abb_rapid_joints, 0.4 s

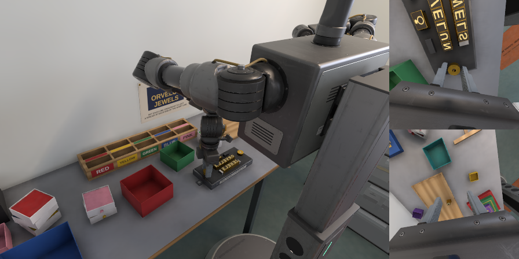R joints 111 69 -119 122 -78 2 -124, 396 -447 193, 0 0 -100, -100 8 0, 60. L joints 84 8 -131 140 -65 -35 105, 260 169 49, 0 1 -100, -93 36 0, 33. Torso joints 794. Base. Camera -267 629 703, 67 -49 -55, -57 -82 4
T_ROB_R: MoveAbsJ [111.3,68.9,-118.9,121.9,-78.4,1.6,-124.1], vmax, fine, tool0;
T_ROB_R: g_MoveTo 60.4;
T_ROB_L: MoveAbsJ [83.9,8.5,-130.9,139.9,-65.4,-34.8,104.8], vmax, fine, tool0;
T_ROB_L: g_MoveTo 33.2;
Set_torso [793.7];
Set_base [0.0,0.0,0.0];

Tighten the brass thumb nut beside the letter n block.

T_ROB_R: MoveAbsJ [111.3,68.9,-119.0,121.9,-78.3,1.5,-124.1], vmax, fine, tool0;
T_ROB_L: MoveAbsJ [84.0,8.8,-131.0,140.1,-65.0,-35.0,130.9], vmax, fine, tool0;
T_ROB_L: g_MoveTo 21.2;
Set_base [0.1,0.0,0.0];
